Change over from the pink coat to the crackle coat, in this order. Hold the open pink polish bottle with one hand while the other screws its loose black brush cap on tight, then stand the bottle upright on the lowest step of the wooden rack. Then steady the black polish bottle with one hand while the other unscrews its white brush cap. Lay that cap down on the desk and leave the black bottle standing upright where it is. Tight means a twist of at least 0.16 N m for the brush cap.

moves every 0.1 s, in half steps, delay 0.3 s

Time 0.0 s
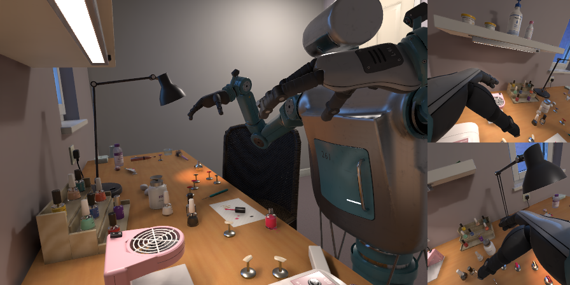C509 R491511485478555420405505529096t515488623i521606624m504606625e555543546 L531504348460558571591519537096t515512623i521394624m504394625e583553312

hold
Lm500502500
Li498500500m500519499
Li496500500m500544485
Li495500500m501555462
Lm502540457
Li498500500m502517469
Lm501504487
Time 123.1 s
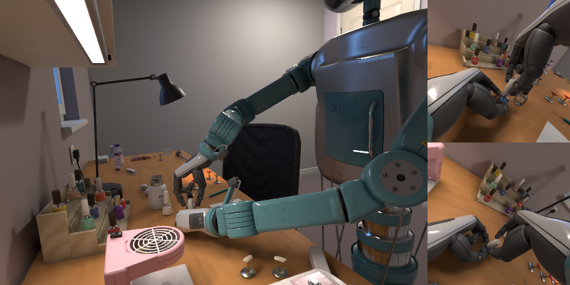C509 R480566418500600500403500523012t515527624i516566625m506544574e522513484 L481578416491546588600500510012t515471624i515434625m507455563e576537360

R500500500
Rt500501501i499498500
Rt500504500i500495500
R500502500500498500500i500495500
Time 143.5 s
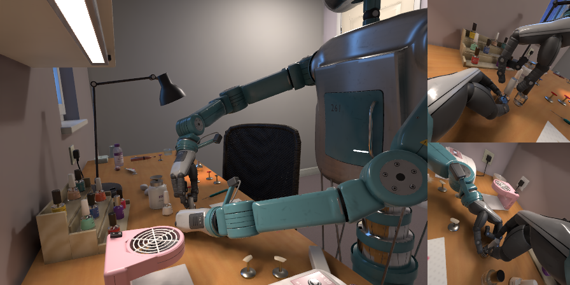C509 R480565418519598488449499414013t515527624i515567625m506544571e519499503 L481578416491546588600500510012t515472624i515435625m507455563e576537360

R505504506467572483500e550576539
R502504509471564488500
R499500508476550494500
R498500504487528498500
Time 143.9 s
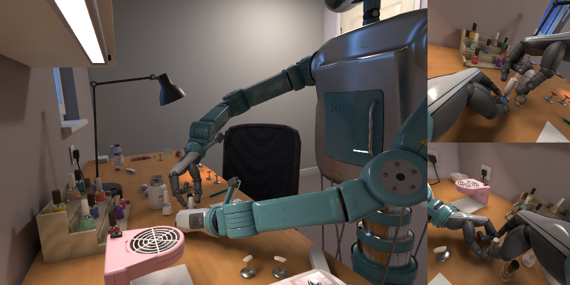C509 R480565418522589459412499452013t515527624i515567625m506544574e523505512 L481578416491546588600500510012t515472624i515435625m507455563e576537360

hold
hold
hold
hold
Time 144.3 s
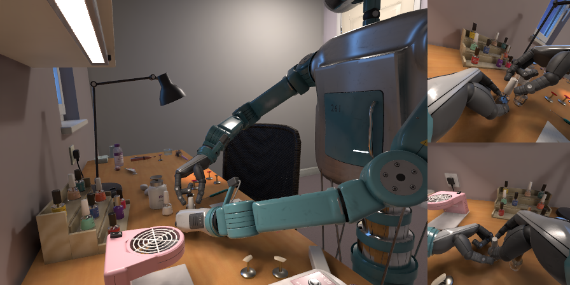C509 R480565419508579439401500486013t515527624i515567625m506544574e532517517 L481578416491546588600500510012t515472624i515435625m507455563e576537360

Re511518498
Re523536493
Re529542491
Re529542488
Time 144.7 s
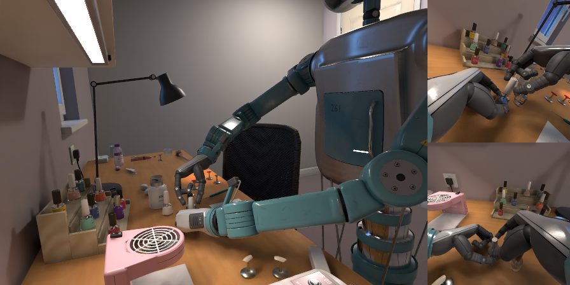C509 R480565419508579439401500487013t515527624i515567625m506544574e532517517 L481578416491546588600500510012t515472624i515435625m507455563e576537360

Re531542484
Re533542480
Re531538478
hold
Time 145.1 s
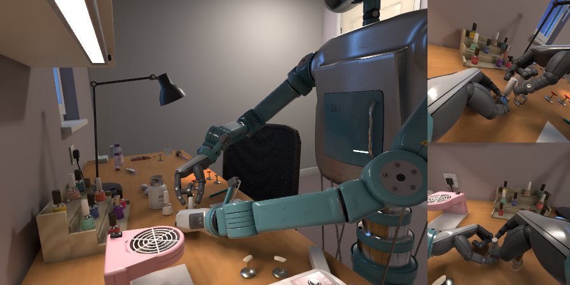C509 R480565419508579439401500487013t515527624i515567625m506544574e537525515 L481578416491546588600500510012t515472624i515435625m507455563e576537360

hold
hold
R500502500t500502500i500499500
Rt500505500i500495500
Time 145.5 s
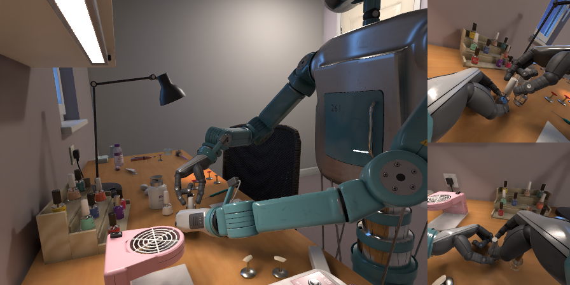C509 R480565419508579439401500487013t515527624i515567625m506544574e543532511 L481578416491546588600500510012t515472624i515435625m507455563e576537360

R500504500500498500500t500505500
R499502498500496500500t500505500i500495500
R499502498500492500500t500505500i501495500
R497502500500488500500t500500499i501495500
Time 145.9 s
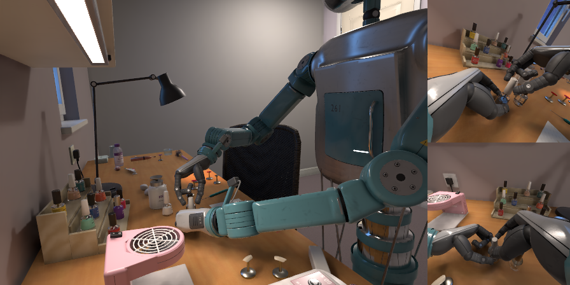C509 R480566419508579439401500487010t515529624i515566625m506544574e543532511 L481578416491546588600500510012t515472624i515435625m507455563e576537360

R496502498500476500500t500501500i500498500
R496502498500462500500t501508498i501494498m500500499
R493500498500452500500t501515495i502488495m500500497
R493500498500448500500t501519493i503483493
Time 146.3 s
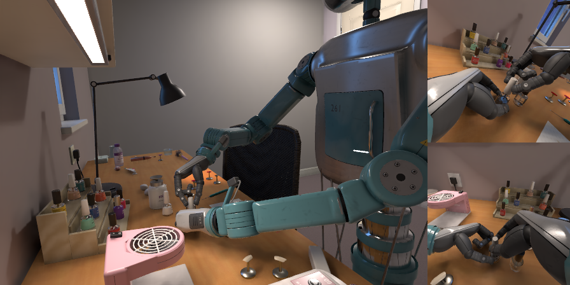C509 R480566418511579440402500481004t515532625i516560626m506544574e542531512 L481578416491546588600500510012t515472624i515435625m507455563e576537360

R492500497500444500500m500500497
R493500495500442500500m500500497
R493500495500442500500m500500497
R495500494500444500500m500500497
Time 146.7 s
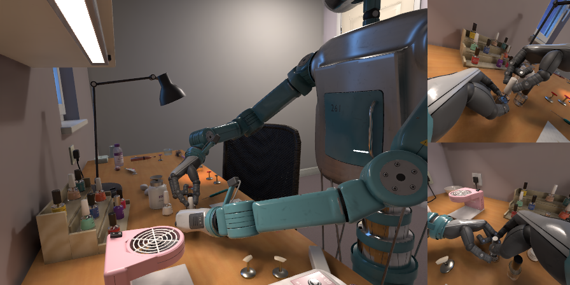C509 R480566418530579447413500451002t516534624i516558625m506544572e533522511 L481578416491546588599500510012t515472624i515435625m507455563e576537360

R498500494500452500500
R500498494500462500500m500500497 Lt502476492i504524491
R502494496500478500500
R500492497m500500497
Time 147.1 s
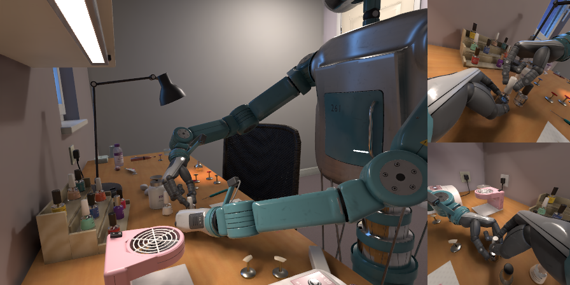C509 R479566418549579463440500420002t516534624i516558625m507544568e526518497 L480578416491546588599500510012t515472624i515435625m507455563e576537360

R500494500
hold
Rm500501498
hold
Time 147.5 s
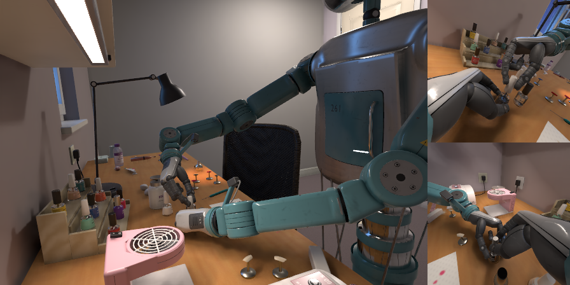C509 R480565418555579472455500411002t516534624i516558625m507544565e523514487 L481578416491546588599500510012t515472624i515435625m507455563e576537360

hold
hold
R500496500
R500488500
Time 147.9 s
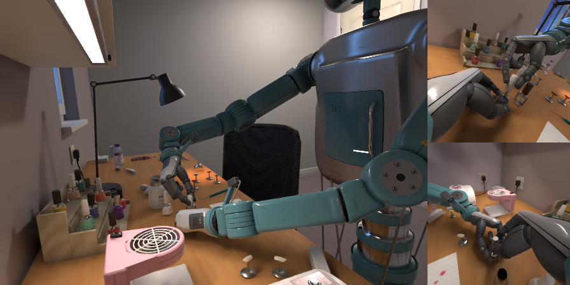C509 R480565418555579472455500411002t516534624i516558625m507545563e523514487 L481578416491546588599500510012t515472624i515435625m507455563e576537360

R500478500
R500468500
R500464500
R500466500
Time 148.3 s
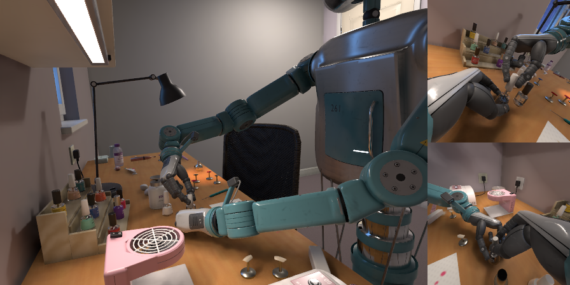C509 R480563418555579472455500411002t515534624i516559625m507545562e523514488 L481578416491546588600500510012t515472624i515435625m507455563e576537360

R500474500
R500484500
R500492500
hold
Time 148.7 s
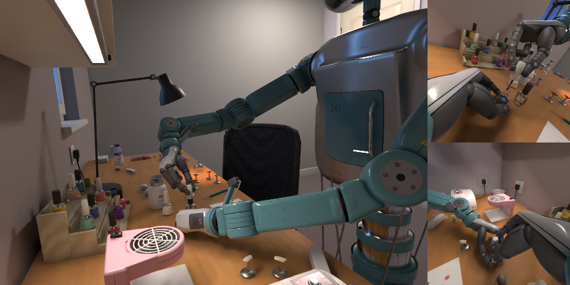C509 R480556418555579472455500411002t515534624i516559625m507545562e522512491 L481578416491546588600500510012t515472624i515435625m507455563e576537360

hold
hold
hold
hold
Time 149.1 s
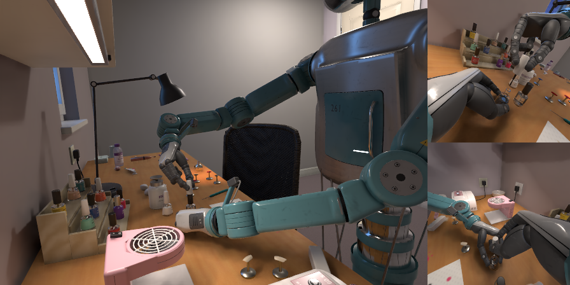C509 R480554418555579472455500411002t515534624i516559625m507545562e522512492 L481578416491546588600500510012t515472624i515435625m507455563e576537360

hold
Lt501485496i502514496m500500502
Lt500502500i501498500m499501504
Lt500512500i500488500m499501509
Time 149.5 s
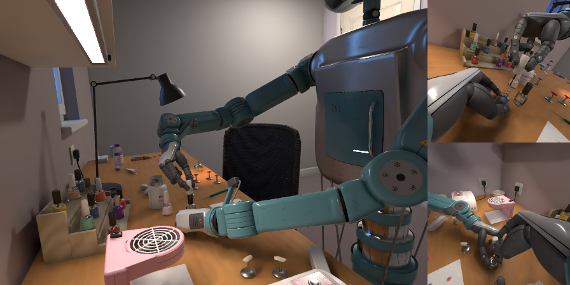C509 R480554418555579472455500411002t515534624i516559625m507545562e522512492 L481578416491546588600500510012t515472624i515435625m507455563e576537360

Lt500513500i500487500m500501505
Lt500511500i500489500
Lt500504500i500496500m500500504
hold
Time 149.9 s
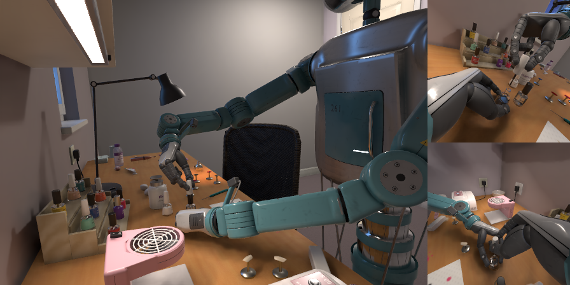C509 R480554418555579472455500411002t515534624i516559625m507545562e522512492 L481578416491547588600500510017t515475624i515431625m506456568e576537360

hold
Li500501500
R500500500501500502500
R500500497502498506500
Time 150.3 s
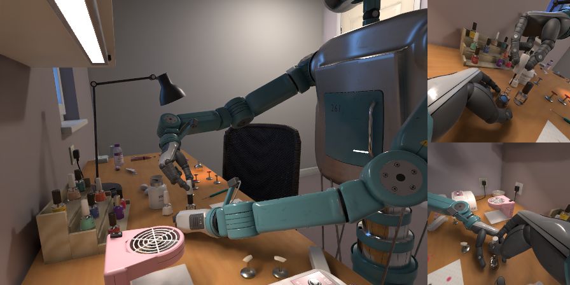C509 R480554418555579472455500411002t515534624i516559625m507545562e522512492 L481578416491547588600500510031t515485624i515421625m506457573e576537360

R501500492505496515500
R501502486506494529500 L502498496
R503504482510490539500 L501494489
R503508479511488546500 L503490479
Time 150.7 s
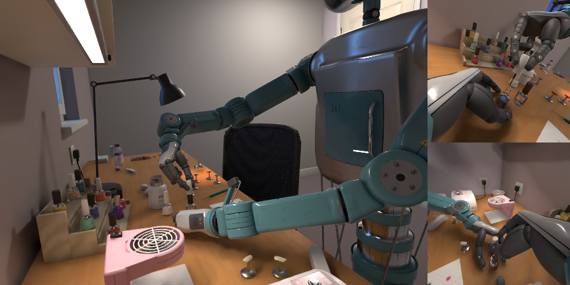C509 R480554418553580473456500410002t515534624i516559625m507545562e522512492 L481578416491547588600500510031t515485624i515422625m506456574e576537360

R503510476512488551500 L504486470
R505514478513488552500 L507480465
R506514476514488554500e500498516 L509476458
R505518478513488555500 L519472452
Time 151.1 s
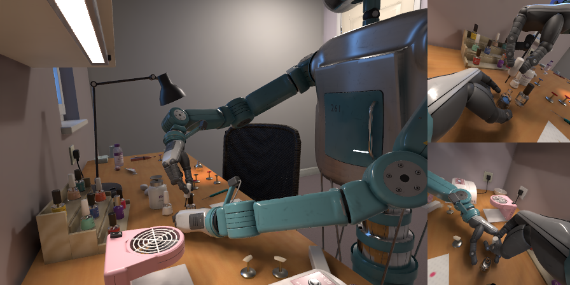C509 R479556414532593482463494407002t515534624i516559625m507545562e523512495 L481577414491547588600500510031t515485624i515422625m506456574e577537357

R503520476512486553500 L530466445
R506522476513486552500 L541460441
R506522476513488552500 L547458438
R505526478512488553500 L550456439e549486429
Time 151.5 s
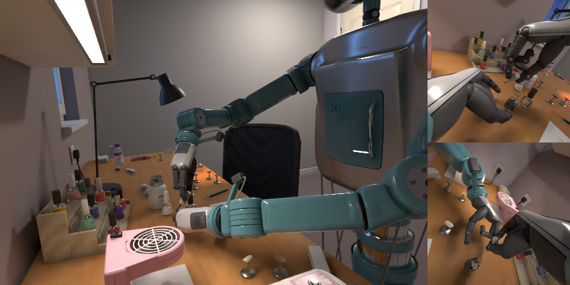C509 R479559410494600492474491404002t515534624i516559625m507545562e523513498 L483572405491547588599500510031t515485624i515422625m506456574e581538349

R502530477512486553500 L548458440
R502532477514486554500 L545462445
R501534480513488552500 L539468453
R501538483511490546500 L527476467500502500500
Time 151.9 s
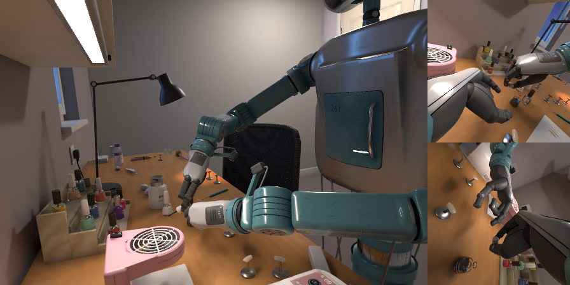C509 R478564405457590498487492401002t515534624i516559625m507545562e525517497 L493563392491547588599500510031t515485624i515422625m506456574e591536334

R500542487509494535500 L517484480
R499542493505496522500
R500538497502498511500
R500532500501498504500 L500500500
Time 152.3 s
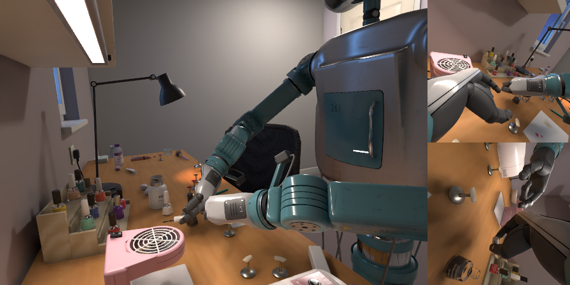C509 R478570401428569499499498400002t515534624i516559625m507545562e531526493 L501556382491547588600500510031t515485624i515422625m506456574e600533324

R500522500
R500514500
hold
hold
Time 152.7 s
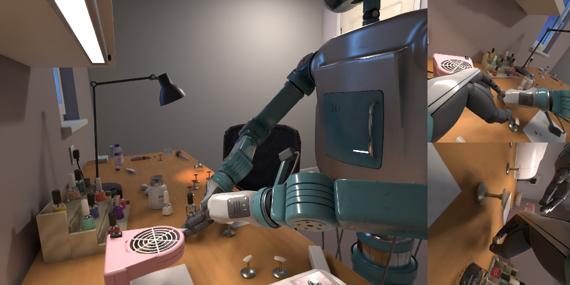C509 R477578399421561499501500400002t515534624i516559625m507545562e536531491 L503555381492547588600500510031t515485624i515422625m506456574e601533323

R500500500t503517494
R500502500
hold
R500502500
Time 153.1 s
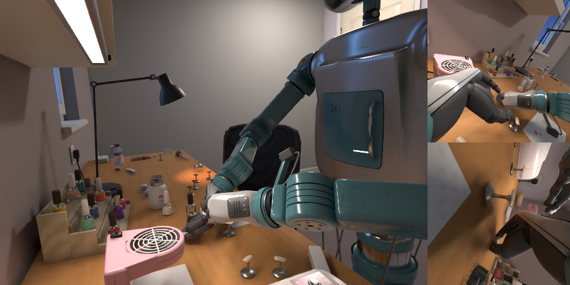C509 R477580399421561499501500400002t515534624i516559625m507545562e537532490 L503555381492547588600500509031t515485624i515422625m506456574e601533323

hold
hold
Rt501509497i501492497
Rt501500500i500499500
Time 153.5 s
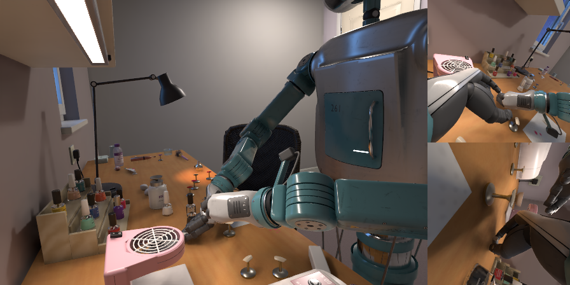C509 R477580399421561499501500400002t516534624i516558625m507545562e537532490 L503555381492547588600500509031t515485624i515422625m506456574e601533323

Rt500499500i500501500
Rt500498500i500501500
Rt500498500i500502500
Rt501498500i500503500
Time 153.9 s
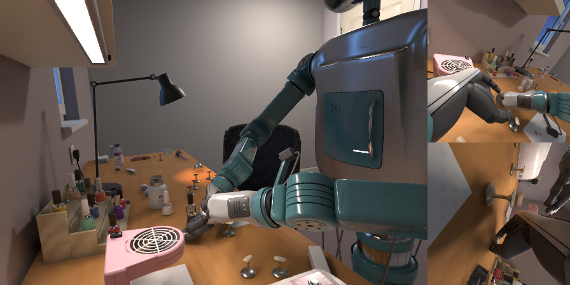C509 R478580399421561499501500400003t515534624i516560625m507545562e537532490 L503555381492547588600500509031t515485624i515422625m506456574e601533323

Rt501492500i500509500m500499504
Rt501491500i500510500
Rt500491500i499510500m500499508
Rt500494500i499507500m500499507
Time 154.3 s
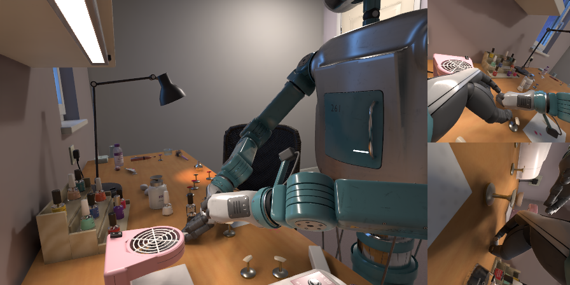C509 R477580399421561499501500400007t515531624i516561625m507545562e537532490 L503555381492547588600500509031t515485624i515422625m506456574e601533323

R500498500m500500506
R500492500t501505500i501497500
R500480500t501513498i501489498m500500499
R500468500t501519496i502483496m500500497
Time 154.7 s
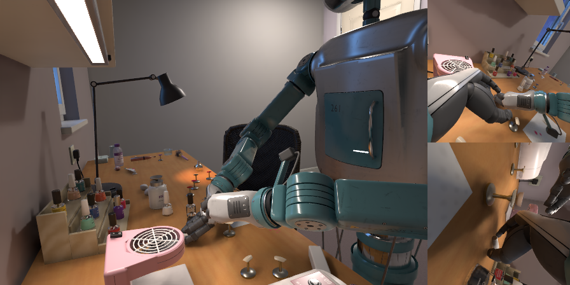C509 R478580399421561499501500400020t515522624i515572625m507544570e537532490 L503555381492547588600500509031t515485624i515422625m506456574e601533323

R503452500t500498501i500501501m499500502
R510438499i499506502m499500502
R513428500m500500502e476472515
R516426500m500500501
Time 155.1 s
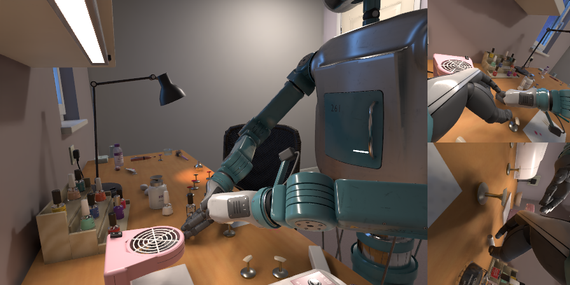C509 R478576399421561499501500400005t516533622i516563623m507544571e536531491 L502555381492547588600500509031t515485624i515422625m506456574e601533323

R513436500
R508456501t500499500
R506476500
hold
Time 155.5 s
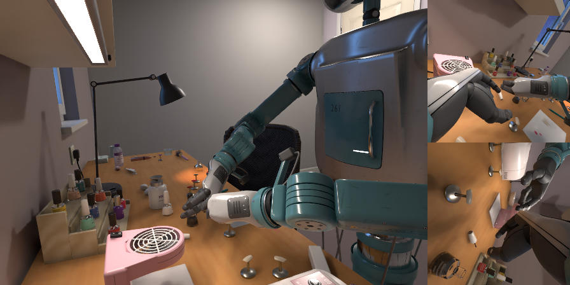C509 R480562399421561499501500400016t515525625i515569625m506544573e531525494 L502555381492547588600500509031t515485624i515422625m506456574e601533323

R500498500
hold
hold
hold
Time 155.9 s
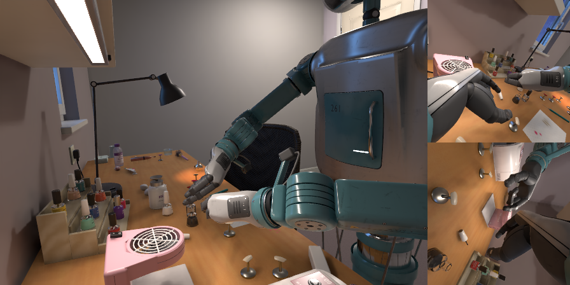C509 R482556400421561499501500400016t515525625i515569625m506544574e530523495 L502555381492547588600500509031t515485624i515422625m506456574e601533323

hold
hold
hold
hold
